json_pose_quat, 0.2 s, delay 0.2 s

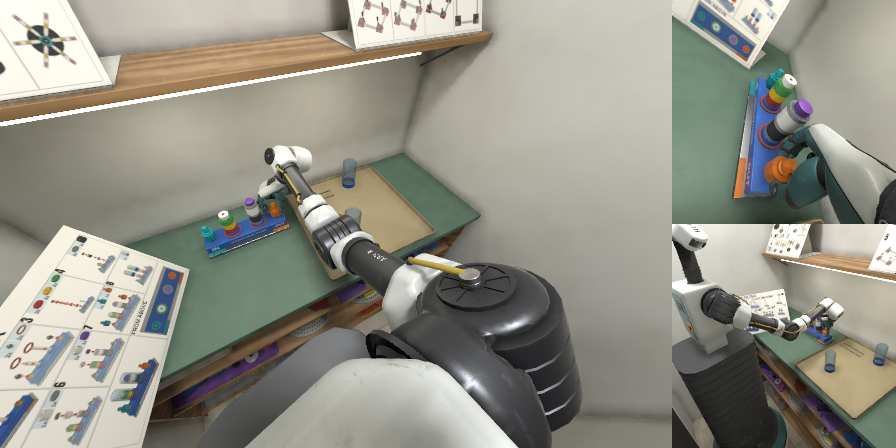R 629 -221 76, 0 0 -100, 59 81 0, 31, tips 15 23 124, 24 69 126, 7 68 126, -10 40 66, -22 39 60. Base. Head -38 50. Camera 60 -51 669, 49 -39 -77, -62 -79 1
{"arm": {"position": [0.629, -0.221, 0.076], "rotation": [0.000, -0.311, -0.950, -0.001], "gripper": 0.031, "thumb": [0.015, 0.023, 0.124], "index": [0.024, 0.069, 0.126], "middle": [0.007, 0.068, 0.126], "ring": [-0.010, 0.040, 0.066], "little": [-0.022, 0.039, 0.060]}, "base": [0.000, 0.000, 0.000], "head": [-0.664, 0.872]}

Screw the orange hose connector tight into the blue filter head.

{"arm": {"position": [0.630, -0.221, 0.074], "rotation": [0.002, -0.415, -0.910, 0.001], "gripper": 0.013, "thumb": [0.016, 0.038, 0.121], "index": [0.023, 0.062, 0.124], "middle": [0.006, 0.063, 0.124], "ring": [-0.010, 0.040, 0.063], "little": [-0.020, 0.039, 0.056]}}
